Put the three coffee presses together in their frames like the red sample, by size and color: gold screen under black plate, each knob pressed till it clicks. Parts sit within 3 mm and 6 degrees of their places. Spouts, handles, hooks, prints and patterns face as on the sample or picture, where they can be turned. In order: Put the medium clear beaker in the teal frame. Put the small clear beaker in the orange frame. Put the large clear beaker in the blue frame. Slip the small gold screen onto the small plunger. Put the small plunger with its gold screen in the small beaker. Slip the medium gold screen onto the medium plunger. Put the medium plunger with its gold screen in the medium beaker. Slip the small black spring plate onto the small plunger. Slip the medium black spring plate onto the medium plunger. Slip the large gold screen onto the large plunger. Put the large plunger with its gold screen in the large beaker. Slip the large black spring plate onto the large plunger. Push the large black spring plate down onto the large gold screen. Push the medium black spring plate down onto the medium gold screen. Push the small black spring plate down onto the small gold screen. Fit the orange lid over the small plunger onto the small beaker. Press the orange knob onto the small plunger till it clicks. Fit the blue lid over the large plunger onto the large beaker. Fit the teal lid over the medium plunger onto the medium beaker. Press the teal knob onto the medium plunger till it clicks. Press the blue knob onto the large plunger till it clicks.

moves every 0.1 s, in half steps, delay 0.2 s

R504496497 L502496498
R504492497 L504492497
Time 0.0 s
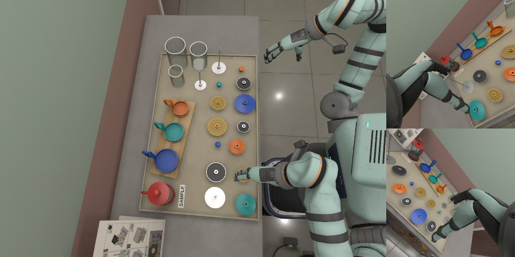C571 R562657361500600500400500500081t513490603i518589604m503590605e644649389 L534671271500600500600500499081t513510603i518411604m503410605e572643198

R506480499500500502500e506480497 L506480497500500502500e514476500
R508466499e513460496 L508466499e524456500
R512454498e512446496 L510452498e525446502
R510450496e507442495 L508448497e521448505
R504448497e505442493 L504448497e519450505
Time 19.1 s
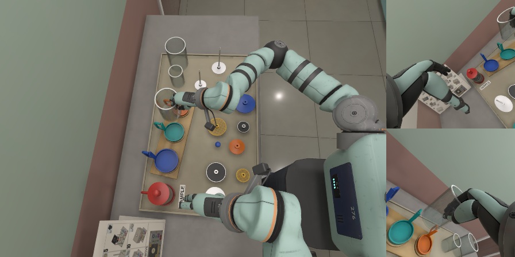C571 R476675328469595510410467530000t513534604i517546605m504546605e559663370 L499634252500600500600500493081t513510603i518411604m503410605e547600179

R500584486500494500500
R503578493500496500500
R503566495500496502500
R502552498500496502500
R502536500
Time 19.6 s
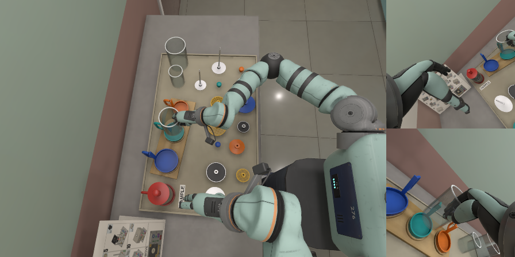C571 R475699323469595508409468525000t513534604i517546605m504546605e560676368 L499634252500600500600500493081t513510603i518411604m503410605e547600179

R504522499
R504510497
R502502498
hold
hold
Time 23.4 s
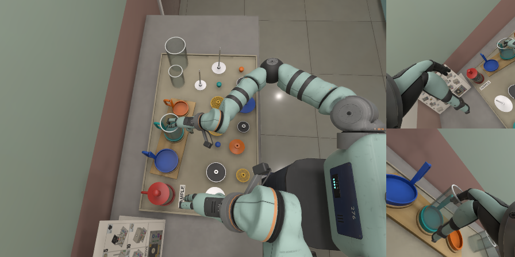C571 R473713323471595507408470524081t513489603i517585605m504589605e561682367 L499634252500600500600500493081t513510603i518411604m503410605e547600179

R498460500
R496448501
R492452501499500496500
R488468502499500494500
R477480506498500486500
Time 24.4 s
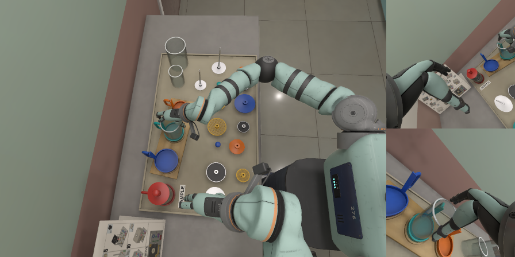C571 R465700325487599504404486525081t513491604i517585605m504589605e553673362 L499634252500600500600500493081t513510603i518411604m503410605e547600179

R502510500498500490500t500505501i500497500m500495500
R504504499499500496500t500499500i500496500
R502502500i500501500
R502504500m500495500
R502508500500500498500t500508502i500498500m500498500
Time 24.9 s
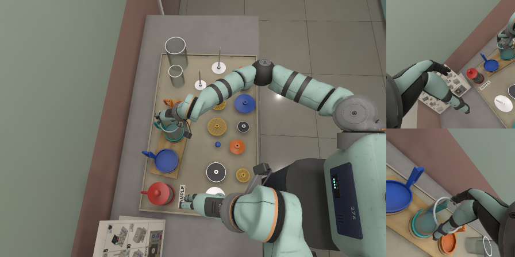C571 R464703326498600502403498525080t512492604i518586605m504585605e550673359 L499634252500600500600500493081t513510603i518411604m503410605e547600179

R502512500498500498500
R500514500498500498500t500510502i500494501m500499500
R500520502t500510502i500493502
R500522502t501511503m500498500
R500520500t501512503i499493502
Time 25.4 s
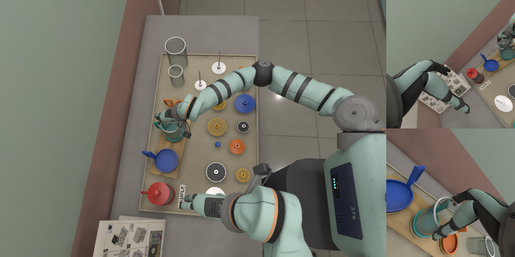C571 R464705326499600500403499525079t512492604i518586605m504582605e550673359 L499634252500600500600500493081t513510603i518411604m503410605e547600179

R502516500
hold
Rt501508502i500496501m499500500
hold
Rt501507502
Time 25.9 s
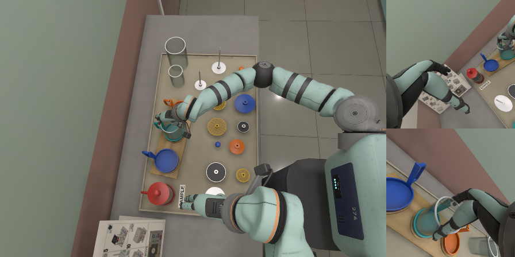C571 R464708326500600500403500525079t512492604i518586605m504582605e550675358 L500634251500600500600500493081t513510603i518411604m503410605e547600179

R502506500t500503501i500497501m501500500
R504496499t500501500i500499500m501500500
R504494499500500500500t501500500i500501500m501501500
R502494500t500499500m500502500
R504486499m500503500
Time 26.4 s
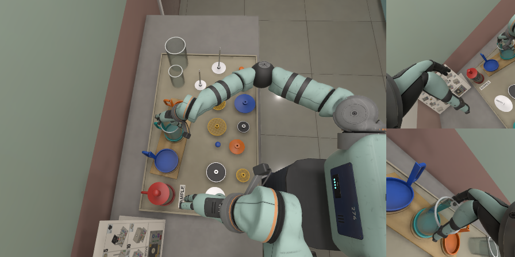C571 R463707326500600500403500525081t511491604i518587605m504582605e550674358 L499634252500600500600500493081t513510603i518411604m503410605e547600180

R506476499t500502501i499500500m500499500
R505468503t500501500i500501500m500501500
R502464514500502500500m500504500
R502468538500504500500t501500500
R503474564500506500500t501501501i501500500m500503500
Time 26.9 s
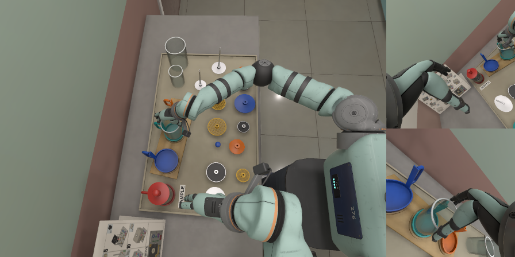C571 R464703327500600500403500525081t512491604i517587605m504583605e550672359 L499634252500600500600500493081t513510603i518411604m503410605e547600179

R506484584500506500500i501500500
R508490596500506500500t500501500i500499500m500499500
R508496598500508500500t500501500
R506500598500510500500
R506504596502510500500i500502499m500498500e519492517
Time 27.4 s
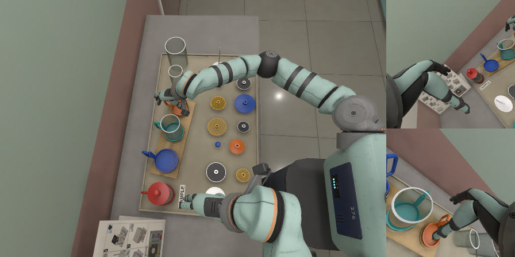C571 R464698346500600500404500529081t513492604i518585605m504587605e555669366 L499634252500600500600500493081t513510603i518411604m503410605e547600179

R506506596502508502500t500502501i500504499m500499500e517492515
R506512596502508502500t500501501m500498500
R507518594500508500500t500502500
R508522584500506500500t500503501i500501500
R505528570502504502500t500512502i500494502m500496500
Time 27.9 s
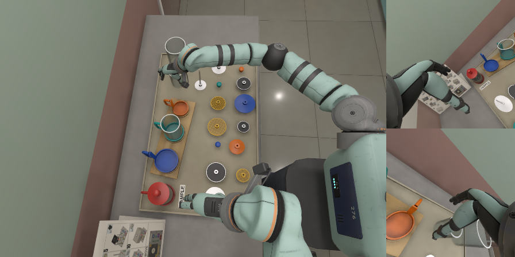C571 R466701374500600500407500537079t513493604i518585606m504586605e561667371 L499634252500600500600500493081t513510603i518411604m503410605e547600179

R504528546502504502500t500499500i500498500m500499500
R504522522t500508501i500496501m500497500
R503510506t500494499i500502499m500501500
hold
hold
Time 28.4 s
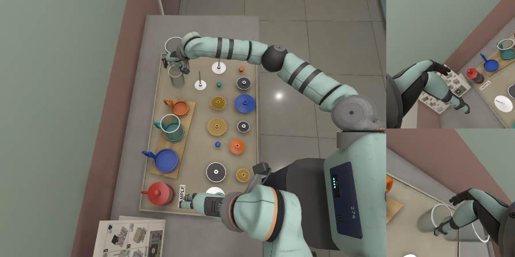C571 R466709391500600500409500541072t513499606i518582606m504583605e561670371 L499634252500600500600500493081t513510603i518411604m503410605e547600179

R504496497
Ri500499500
R502502498t500502500i500498500m500499500
R501512496t500499500i500499500
R501520496t500501500i500499500
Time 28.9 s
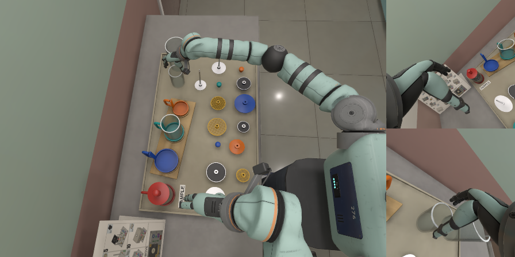C571 R467709391500600500409500541077t513495605i518584605m504584605e561670371 L499634252500600500600500493081t513510603i518411604m503410605e547600179

R502526498t500508501i500495501m500496500
R504528497t500501500i500499500m499500500
R504526497i500501500m500501500
R502520498m500502500
R504516497i500501499m500499500
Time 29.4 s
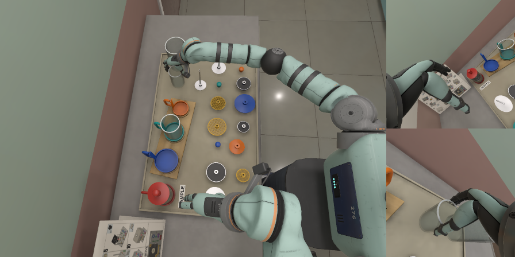C571 R466716391500600500409500541068t513500605i518580606m504581605e561673370 L499634252500600500600500493081t513510603i518411604m503410605e547600179

R504510497t500505500i500494500m500495500
Rt500510500i500491500
Ri500495500m500495500
Rt500500499i500499500m500495500
Rt500495500i500501500m500495500
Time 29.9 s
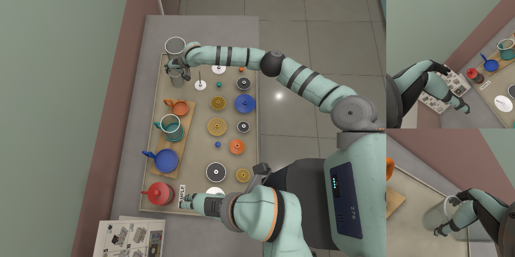C571 R466721391500600500409500541065t513501605i518577605m504579605e561675369 L499634252500600500600500493081t513510603i518411604m503410605e547600179

Rt500504500i500496500m500499500
Rt501515500i500491500m500498500
R502490498t501524499i500486500m500497500
R503484495500498500500t501520499m500495500
R503476493500496500500t501520498i499485499m500493499
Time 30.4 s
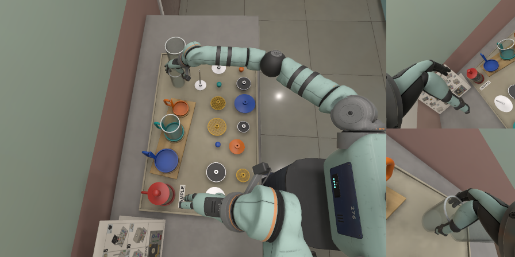C571 R466721391500600500409500541060t513503605i518575605m504576605e561675369 L499634252500600500600500493081t513510603i518411604m503410605e547600179

R504466489502492500500t501519498
R505456483502486500500
R506450475500480500500
R507446468498476500500
R508444462500472500500
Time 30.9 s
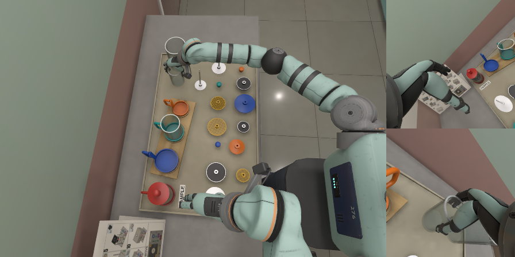C571 R467714389500600501406500535058t513505605i518574605m503575605e562673371 L499634252500600500600500493081t513510603i518411604m503410605e547600179

R509444454500468500500
R510446452498466500500
R510452450500464500500
R509458446500466500500
R511462445498466500500
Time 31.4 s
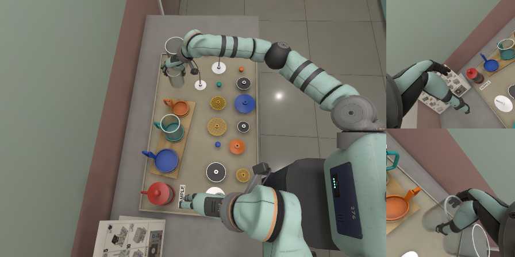C571 R468700379500600500400500507058t513505605i518574605m503575605e564668373 L499634252500600500600500493081t513510603i518411604m503410605e547600179

R511470445498466500500
R511478443500466500500
R509492446500466498500
R508508450500468498500
R508526460500470500500
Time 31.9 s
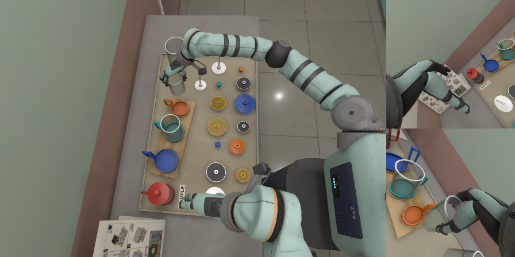C571 R470692364499600501403499474058t513505605i518574605m503575605e563667373 L499634252500600500600500493081t513510603i518411604m503410605e547600179

R507540470498472500500
R507548479498476500500
R504550489500480500500
R503544493500486500500
R503534495500492500500
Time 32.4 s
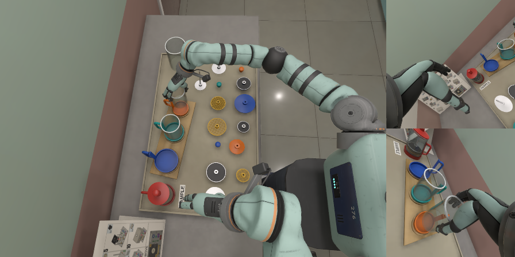C571 R472701354500600500414500448058t512505605i518574605m503575605e562673370 L499634252500600500600500493081t513510603i518411604m503410605e547600179

R504520497500496500500
R502510498
R502502498
hold
hold
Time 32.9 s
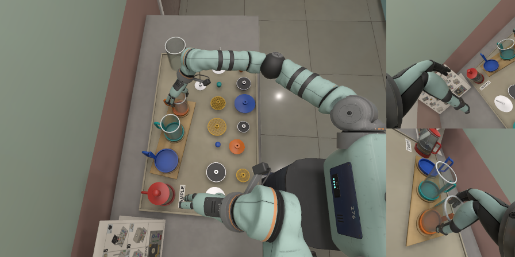C571 R472710354500600500419500442058t512505605i518574605m503575605e561678369 L499634252500600500600500493081t513510603i518411604m503410605e547600179

R502498498
R500502498
R498504498
R498502498
R498502500
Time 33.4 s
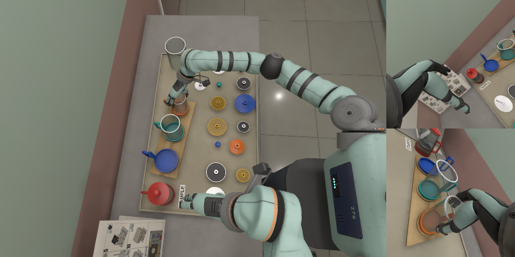C571 R471712354500600500419500442058t512505605i518574605m503575605e561678368 L499634252500600500600500493081t513510603i518411604m503410605e547600179

R498504500
R500506498
R502508498
R504504497
hold
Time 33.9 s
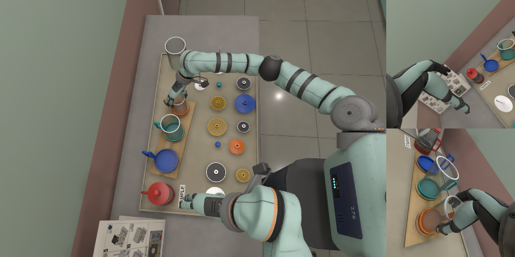C571 R470714354500600500419500442058t512505605i518574605m503575605e560679367 L499634252500600500600500493081t513510603i518411604m503410605e547600179

R502498498
hold
R502500498t502524497i499484499m501493499
R504504497t502532495i499479498m501490499
R504512499502500500500
R502518500t502530495
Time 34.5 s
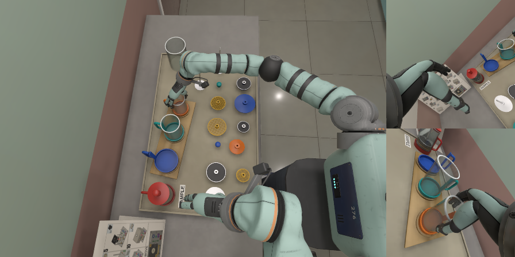C571 R470715354500600500419500442057t513505605i518574605m503575605e560679367 L499634252500600500600500493081t513510603i518411604m503410605e547600179

R502520500t502527496i499481498m501491499
R502520502t502524497i499483499m501492499
R502518502t502521498i499486499m501494499
R502518500t501518499i499488500m501496500
Rt501514500i499491500m501497500
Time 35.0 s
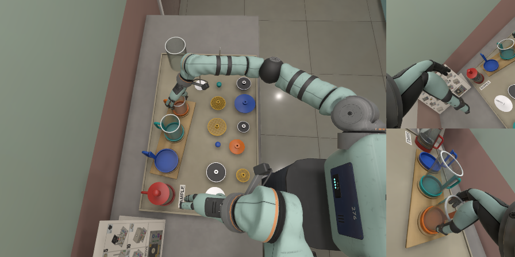C571 R470718354499600500419499442057t513505604i518574605m504574605e560681366 L499634251500600500600500493081t513510603i518411604m503410605e547600179

Rt501511500i499492500
Rt501512500i499491500
Rt501512500i499492500m500497500
R502500502t500504500i500498500m500499500
R502494502t499500500i500501500m500501500
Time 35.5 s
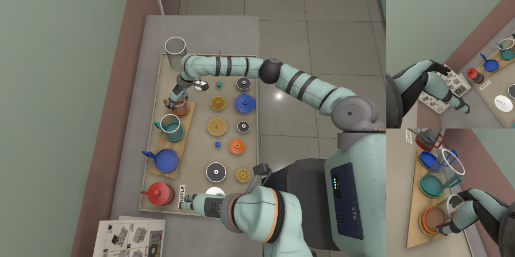C571 R470719354500600500419500442059t513504604i518574605m504575605e560682366 L499634252500600500600500493081t513510603i518411604m503410605e547600180

R502492500t500499500i500501500m500501500
R502490498t500498500i500502500m500502500
R504482497t500498500i500502500m500503500
R506468497t500494500i500506500m500506500
R504448497t500494500
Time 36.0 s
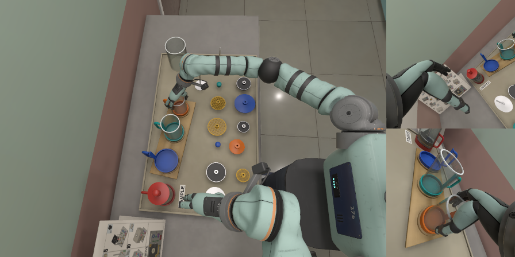C571 R470718354500600500419500442063t513502604i518577605m504577605e560681366 L499634252500600500600500493081t513510603i518411604m503410605e547600179

R502436502500502502500t500499500i500501500m499500500
R504440513498508502500
R507450529497516505500t500504500i499496500m500496500
R508462539495520507500t500505501i499496501m500498501
R509472543495520507500t500514501i499490501m500495501e519486519
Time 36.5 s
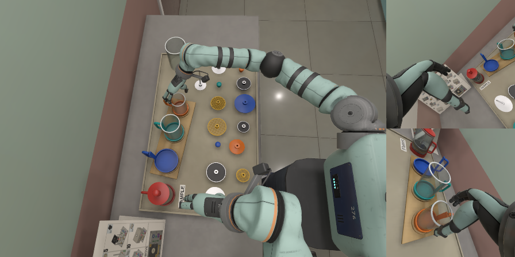C571 R471705357499600500416499445069t513499604i518580605m503580605e561675369 L499634252500600500600500493081t513510603i518411604m503410605e547600179

R509478545497520507500t500504500i500496500
R509482545497522509500t500508500i500495500m500497500
R509484543497522509500t500497499i500501499
R509486541497520507500t500502500i500496500m500495500
R509486541499520508500
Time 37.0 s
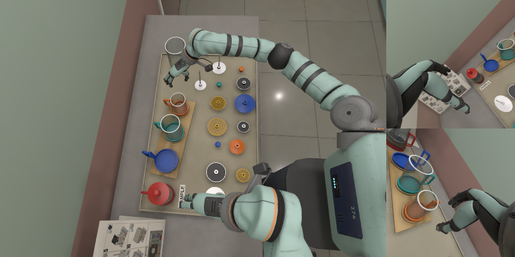C571 R472698370491600497407490464053t513508605i517572605m503575606e568672375 L499634252500600500600500493081t513510603i518411604m503410605e547600179

R509488541499522508500t500504500i500495500m500495500
R509490541499522508500i500496500m500495500
R508492539499520508500t500503500i500495500m500495500
R509492541499520508500t500504500m500495500
R509492541499522508500t500504500i500495500m500494500
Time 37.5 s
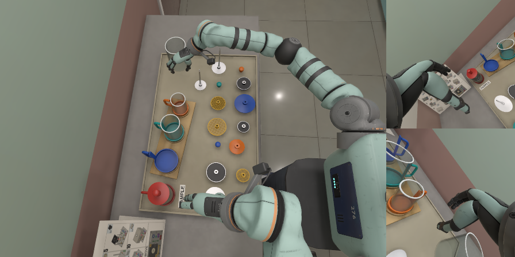C571 R474696382483599498403483483045t513510605i517567605m503568606e574671378 L499634252500600500600500493081t513510603i518411604m503410605e547600179

R509492541499522508500t500504500
R509492541501520508500t500504500i500495500m500494500
R509494545501520508500t500505500
R510496547501522508500t500505500i500495500m500494500
R510500547501522508500t500505500i500496500
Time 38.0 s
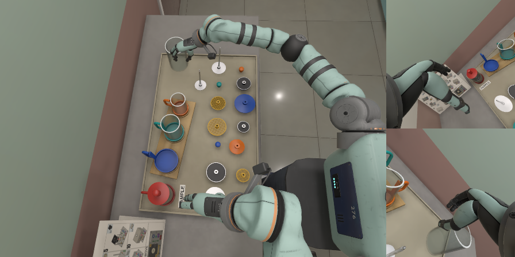C571 R476695394475597501403475503033t513515605i517561605m503560606e579670381 L499634252500600500600500493081t513510603i518411604m503410605e547600179

R510500549501520508500t500505500i500495500m500495500
R511504553501518508500t500506500
R511508553503516506500t500507498i500496499m500497499
R508514539t501517495i500489497m500494498
R506516521t500501500i501500500m500500499
